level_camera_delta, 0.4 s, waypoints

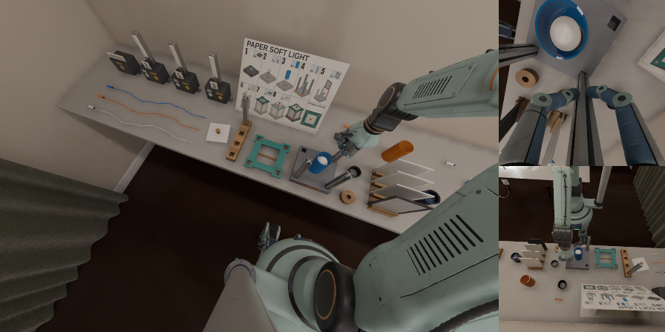R 365 564 286, 1 100 0, 37 0 93, 16, tips 0 -13 146, 15 8 146, -15 8 147. Base. Camera 702, 0 93 36, 100 0 0

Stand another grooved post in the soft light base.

R500510500500500500485t500509495i482494491m520494490 B500500500
